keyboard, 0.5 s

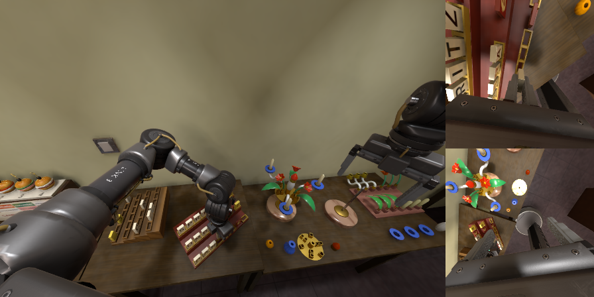R 372 307 239, 0 100 0, 65 0 -76, 110. L -14 661 266, 0 100 0, 64 0 -77, 10. Camera 774, 0 62 78, 100 0 0

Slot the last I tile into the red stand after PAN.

L> f43 x10
